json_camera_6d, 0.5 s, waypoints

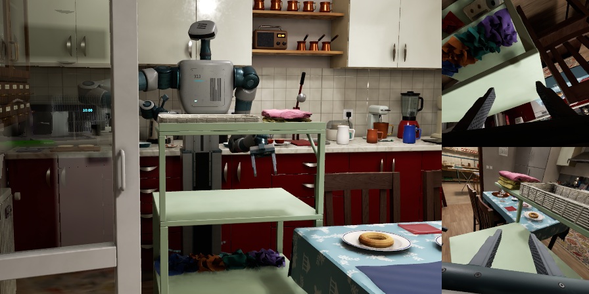R -119 -80 2237, 86 37 -36, -42 11 -90, 60. L 224 127 2504, 4 74 -67, 99 -13 -8, 90. Base. Camera 1301, 1 -99 -12
{"right": {"position": [-0.119, -0.080, 2.237], "rotation": [0.290, -0.923, -0.251, -0.422, 0.112, -0.900], "gripper": 0.060}, "left": {"position": [0.224, 0.127, 2.504], "rotation": [0.153, 0.660, 0.735, 0.987, -0.134, -0.085], "gripper": 0.090}, "base": [0.000, 0.000, 0.000]}

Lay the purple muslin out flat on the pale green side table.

{"right": {"position": [-0.171, -0.013, 2.265], "rotation": [0.232, -0.951, -0.202, -0.350, 0.112, -0.930], "gripper": 0.060}, "left": {"position": [0.186, 0.222, 2.560], "rotation": [-0.125, 0.709, 0.694, 0.980, -0.021, 0.199], "gripper": 0.090}, "base": [0.000, 0.000, 0.000]}
